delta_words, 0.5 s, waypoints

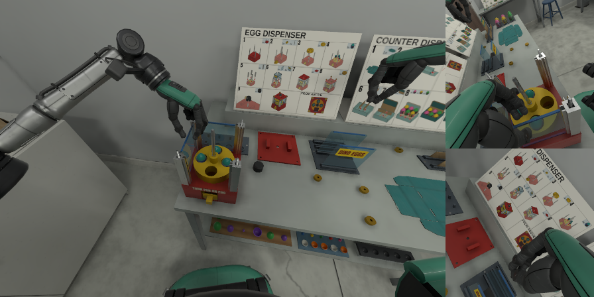R 394 213 368, -1 100 -1, -35 0 94, 0, tips 15 43 124, 24 51 126, 7 51 125, -10 41 60, -22 41 55. L -87 298 319, 2 97 -25, -100 4 4, 19, tips 15 -30 124, 23 -64 125, 6 -64 126, -10 -40 66, -22 -39 60. Base. Head -6 41. Camera 1298, 1 75 67, 100 -1 0

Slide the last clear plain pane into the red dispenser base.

R right 32 down 78 away 27 cw 19 open 16t500489501i501512501m500511501r500500503l500500504 L left 58 up 41 near 7 tipaway 2 ccw 13 tipleft 2 open 1t500500500i500500500m500500500r500500500l500500500 E501500
